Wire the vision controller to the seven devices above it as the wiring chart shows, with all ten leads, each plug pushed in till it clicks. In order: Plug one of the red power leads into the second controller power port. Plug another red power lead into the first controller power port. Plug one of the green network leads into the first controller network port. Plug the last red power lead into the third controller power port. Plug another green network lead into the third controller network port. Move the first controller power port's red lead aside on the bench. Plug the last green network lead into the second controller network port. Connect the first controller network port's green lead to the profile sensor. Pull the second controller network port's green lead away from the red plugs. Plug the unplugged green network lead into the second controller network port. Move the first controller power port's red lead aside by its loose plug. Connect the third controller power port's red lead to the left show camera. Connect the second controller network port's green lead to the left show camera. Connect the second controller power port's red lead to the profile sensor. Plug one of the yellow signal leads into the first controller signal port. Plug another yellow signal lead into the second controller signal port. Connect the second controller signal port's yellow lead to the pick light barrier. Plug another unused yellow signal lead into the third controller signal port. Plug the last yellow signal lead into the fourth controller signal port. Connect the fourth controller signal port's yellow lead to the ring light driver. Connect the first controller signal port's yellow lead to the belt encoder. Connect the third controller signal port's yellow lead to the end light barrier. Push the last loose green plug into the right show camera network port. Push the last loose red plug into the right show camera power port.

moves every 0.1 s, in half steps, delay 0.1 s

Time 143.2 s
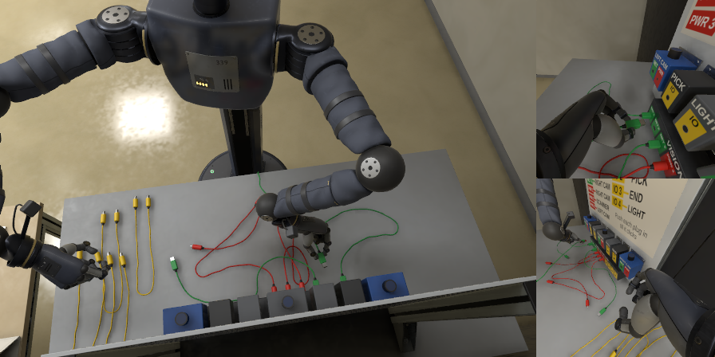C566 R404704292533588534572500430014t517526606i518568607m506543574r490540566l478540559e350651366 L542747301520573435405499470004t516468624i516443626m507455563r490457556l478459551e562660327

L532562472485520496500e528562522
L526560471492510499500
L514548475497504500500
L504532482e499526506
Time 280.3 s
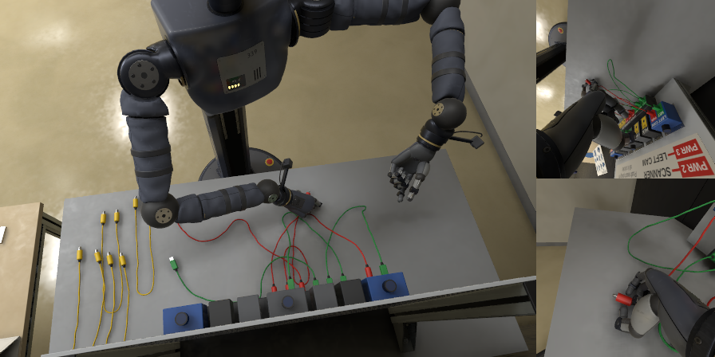C566 R536779356519591538590500456010t517529606i518565608m506544574r490540566l478539560e433709323 L590703329464522410514405471016t515475625i515431625m506457574r490460566l479461560e614655443

Ri501495500
Rt500502500i501495500
Rt500501500i500499500
Rt500503498i500495497m500500499r500500499l501500499
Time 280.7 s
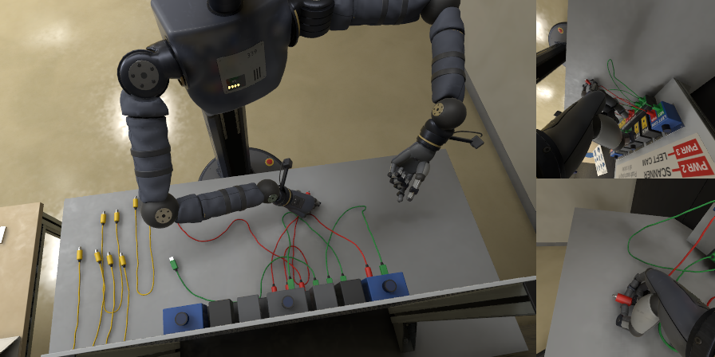C566 R536779356519591538590500456005t517532606i518560608m506544574r490540566l478539560e433709323 L590703329464522410514405471016t515475625i515431625m506457574r490460566l479461560e614655443

Rt501509496i502490495m500500497r500500497l501500497
Rt502512494i503487493
R500492500t501508497i502491496m500500497r500500497l501500497
R500484500t500505498i499495498m500500497r500500497l501500497
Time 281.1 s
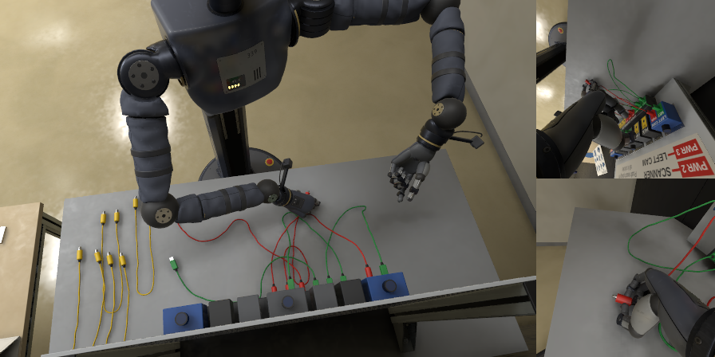C566 R536779356519591538590500456003t518533606i520558607m506544572r490540564l479539557e433709323 L590703329464522410514405471016t515475625i515431625m506457574r490460566l479461560e614655443

R502474499m500500497r500500497
R500464500m500500497r500500497l500500498
R500454500m500500497r500500497l500500498
R500454500
